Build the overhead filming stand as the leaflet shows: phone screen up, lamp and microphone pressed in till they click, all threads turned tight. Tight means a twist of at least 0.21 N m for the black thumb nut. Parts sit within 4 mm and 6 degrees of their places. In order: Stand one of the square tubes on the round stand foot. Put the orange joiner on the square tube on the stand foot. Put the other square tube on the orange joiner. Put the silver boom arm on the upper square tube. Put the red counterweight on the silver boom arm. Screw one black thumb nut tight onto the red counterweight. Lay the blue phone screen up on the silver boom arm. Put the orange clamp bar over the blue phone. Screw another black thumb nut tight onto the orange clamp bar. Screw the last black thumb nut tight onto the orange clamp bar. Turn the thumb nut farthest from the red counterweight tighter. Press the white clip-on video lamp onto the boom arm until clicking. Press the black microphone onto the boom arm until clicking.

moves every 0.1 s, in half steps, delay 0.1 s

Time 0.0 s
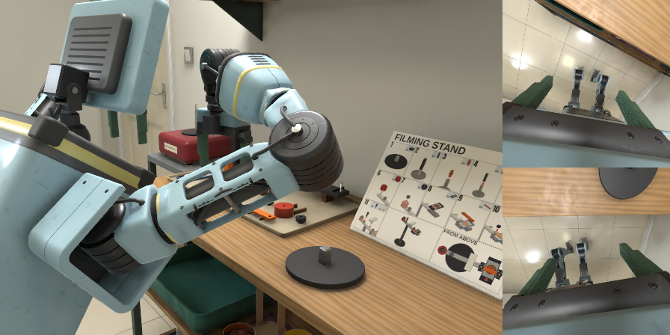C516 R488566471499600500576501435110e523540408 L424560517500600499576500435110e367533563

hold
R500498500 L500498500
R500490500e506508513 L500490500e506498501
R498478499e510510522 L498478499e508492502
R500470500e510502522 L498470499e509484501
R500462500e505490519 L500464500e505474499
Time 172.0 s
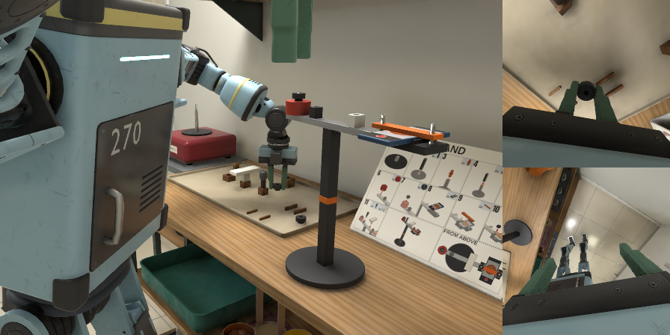C516 R512505358500600500477500403110e468485307 L524607564500600500597500476028e456515577

L556450426499514502500
L556450424499514502500
L556452424500514500500
L557452422500512500500
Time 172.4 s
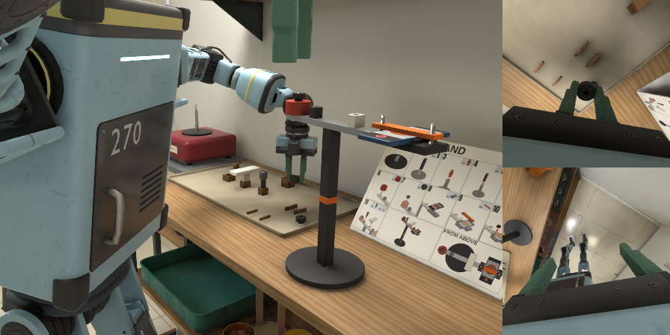C516 R512505358500600500477500403110e468485307 L536596547500600500594500465028e466515576

L554450423500512500500
L553448424500512500500
L551448423500512500500
L551446423500512500500
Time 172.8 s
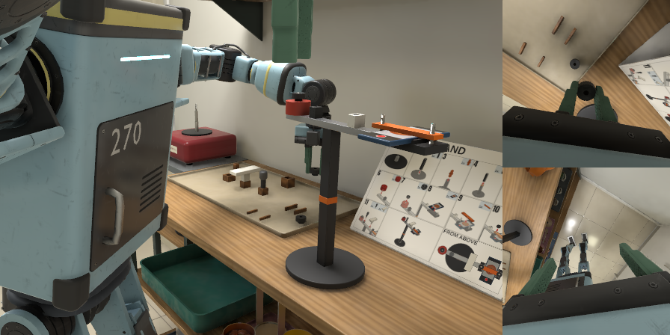C516 R512505358500600500477500403110e468485307 L547585531499600500590501457028e481514572

L549444424498514499500e569478464
L546442425497514501500
L545438427500512500500
L542440423500512500500
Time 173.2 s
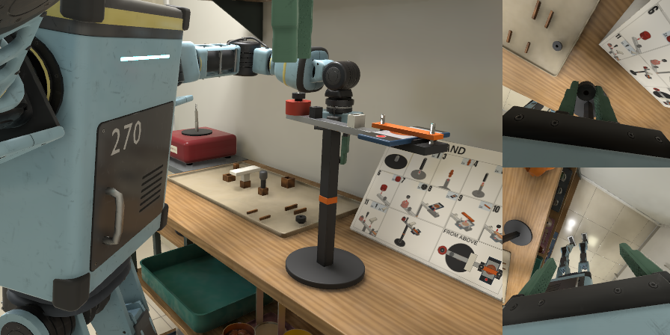C516 R512504358500600500477500403110e468485307 L557573514499600500585501448028e495510564

L541438425500512500500
L539436425500514500500
L537434424500514500500
L533434422500512500500e551464439
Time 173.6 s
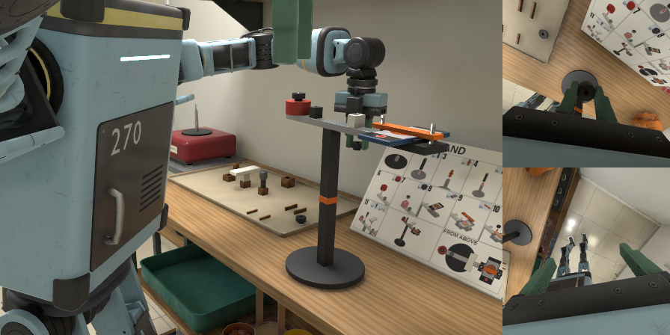C516 R512505358500600500477500403110e468485307 L566559498499600500580501440028e509505553

L532434421500512500500e546462436
L529436422500514500500e544466433
L527436421500514500500e538468430
L525442417500514500500e537468424
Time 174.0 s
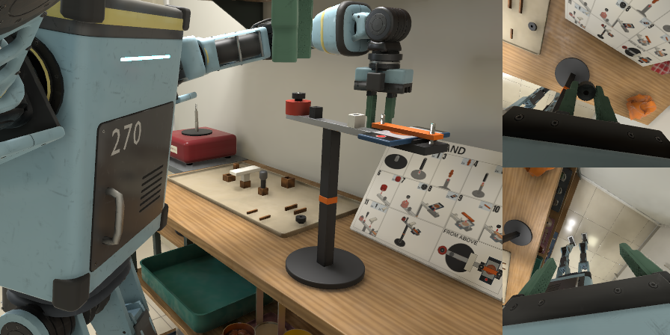C516 R512504358500600500477500403110e468485307 L572545481499600500574501432028e519497540

L522442414500514500500
L519448412500514500500
L515452407498516499500
L512460403500516500500
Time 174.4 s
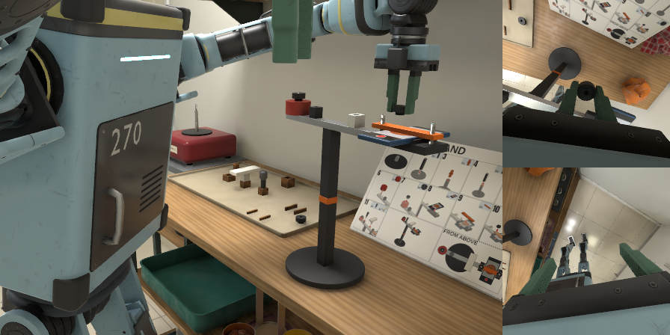C516 R512505358500600500477500403110e468485307 L576533462498600500566501425028e526491522

L510470399500514500500
L507480396500514500500e511482400
L502488397500514500500e504486401
L498496404500512500500
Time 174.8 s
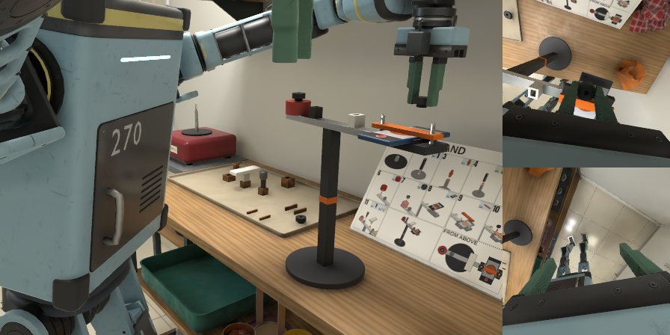C516 R512505358500600500477500403110e468485307 L578527440498600501557502418028e530487501

L495502414498510499500
L495512428500508500500
L497510445500506500500
L496506470
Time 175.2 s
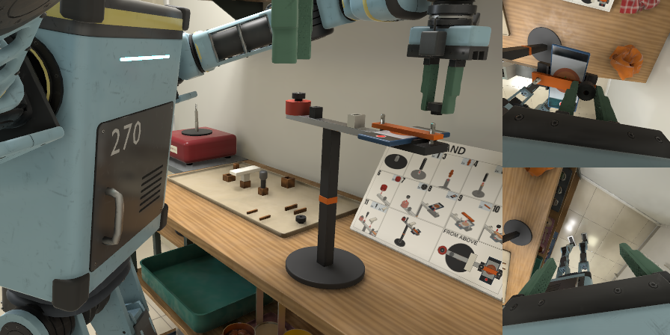C516 R512505358500600500477500403110e468485307 L577528423498600501551502414028e530488482

L498502492
hold
hold
L494500494499500497500
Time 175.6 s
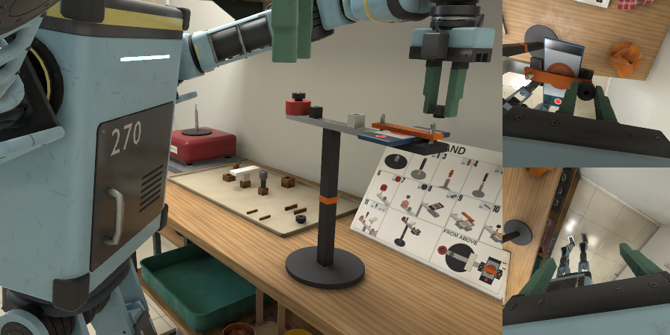C516 R512504359500600500477500403110e468485307 L576528421498600501551502414028e529488479

L487502490
L488504493499500497500
L492506498499500497500
hold
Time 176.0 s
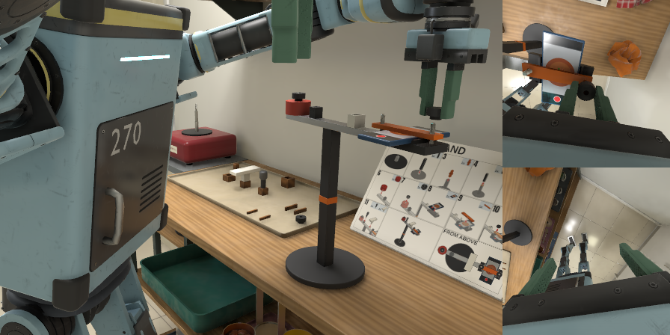C516 R512505358500600500477501403110e468485307 L574529419500600500551500414028e529488480

L498502499
hold
hold
hold
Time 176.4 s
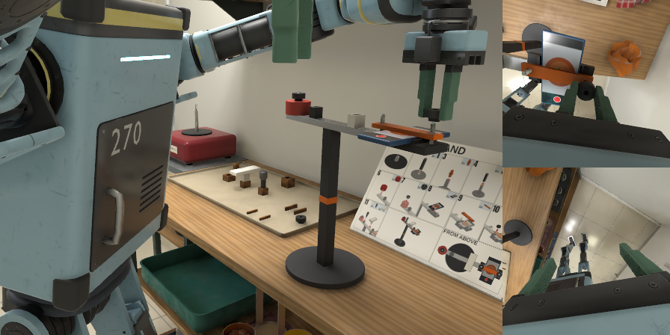C516 R512505358500600500477500403110e468485307 L574529419500600500551500414028e530488481

L500502500
L501506498
L501508498
L500508500
L500508500
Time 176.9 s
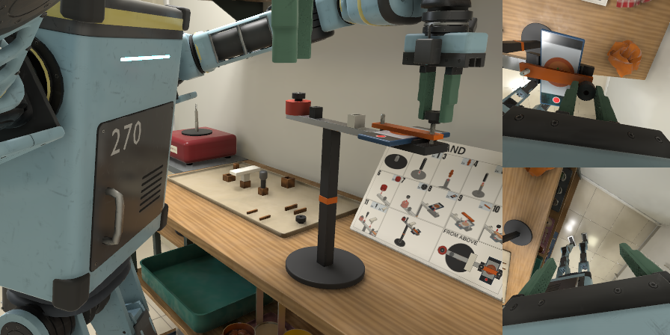C516 R512505358500600500477500403110e468485307 L574530419500600500551500414028e530489481

L500510500
L500510500
L500510500
L500510500
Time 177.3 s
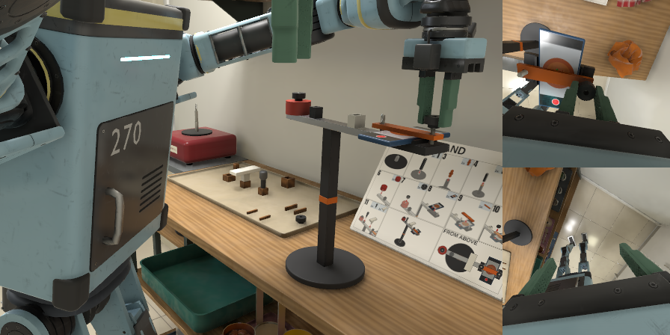C516 R512505358500600500477500403110e468485307 L574532419500600500551500414028e530490482

L500510500
hold
L500500500
hold
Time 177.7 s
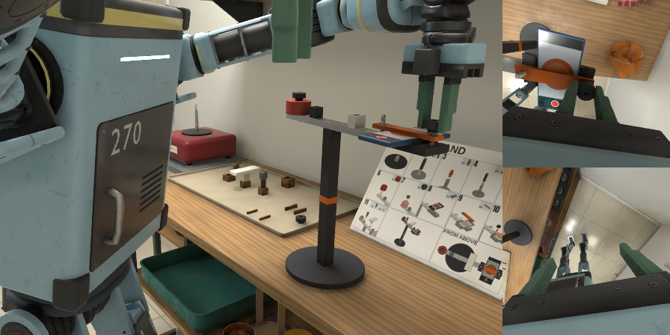C516 R512505358500600500477500403110e468485307 L574534419500600501551500414028e530491482

hold
hold
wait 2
L500500500500546500505
L500500500500590500500
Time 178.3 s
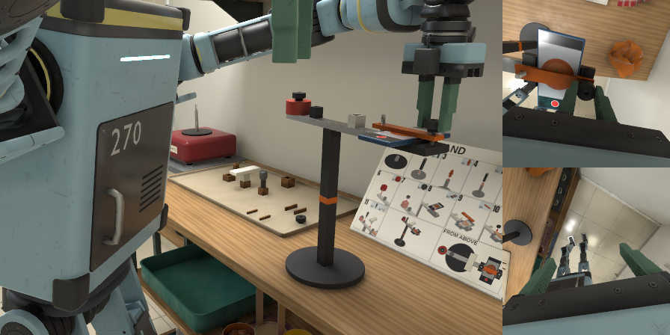C516 R512505358500600500477500403110e468485307 L574534419500600500551500414028e530491482

L500500500500608500500
L500500500500608500500e500502500
L500502500502610501500
L500500500502610501500
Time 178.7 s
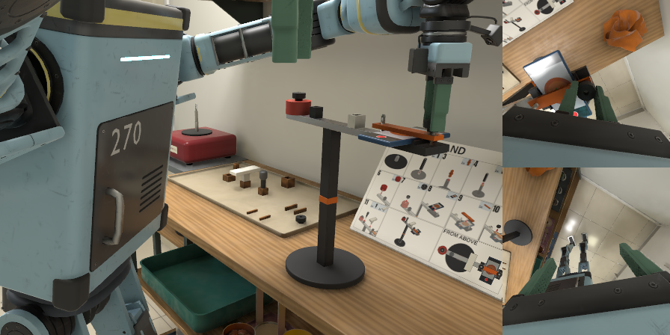C516 R512505358500600500477500403110e468485307 L574534419500600500480500402028e531492482

L500502500502610501500
L500500500502610501500e500500500
L502500501502610501500
L500500500503608499500
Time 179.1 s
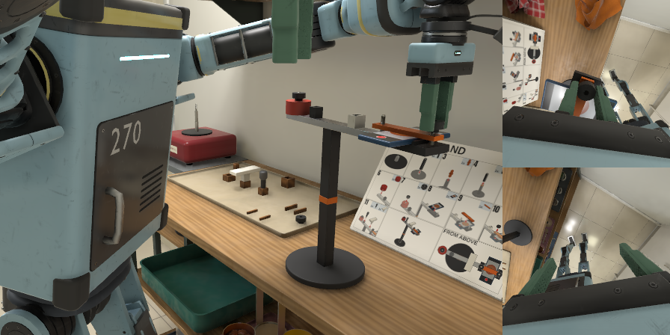C516 R512505358500600500477500403110e468485307 L574534419500600500415500447028e531493482

L500500500501610498500
L500500500500610500500e501500503
L500500500500610500500
L500500500501610498500
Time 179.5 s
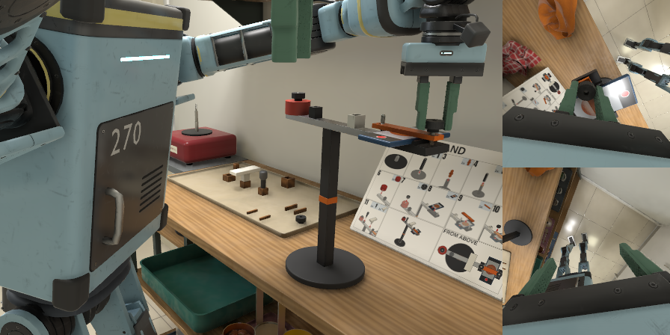C516 R512505358500600500477500403110e468485307 L574534419500600500403500525028e531494482

L500500500501610498500
L502502501500610500500e498500499
L503502499500610500500
L501500498501610498500
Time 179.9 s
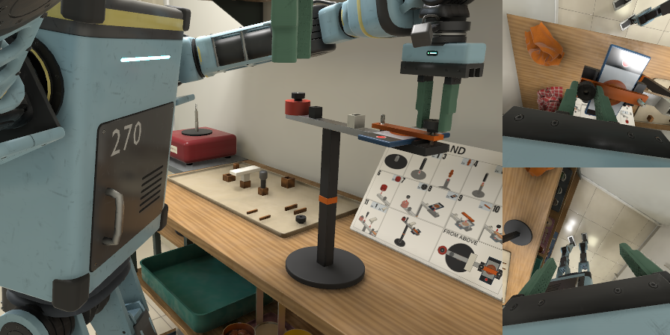C516 R512505358500600500477500403110e468485307 L574534419500600500452500588028e531495482

L500502500501610498500
L500500500500610500500e501500503
L500500500500610500500
L500500500500602500500
